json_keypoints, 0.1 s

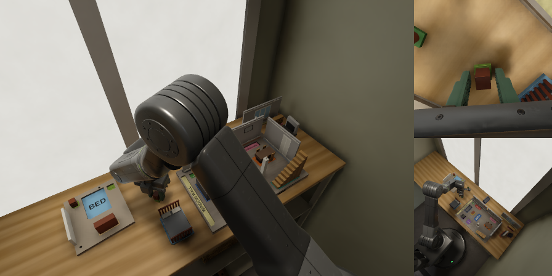R 588 145 26, 0 0 -100, -77 -64 1, 35. Base. Camera 123 221 731, 60 -38 -70, -55 -84 -2
{"arm": {"points": [588.4, 145.9, 145.7, 609.2, 163.1, 25.5, 566.6, 127.6, 25.9]}, "base": [0.0, 0.0, 0.000]}

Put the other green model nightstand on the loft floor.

{"arm": {"points": [588.1, 145.8, 145.8, 600.4, 155.8, 25.8, 575.2, 134.9, 25.9]}, "base": [0.0, -0.2, 0.000]}
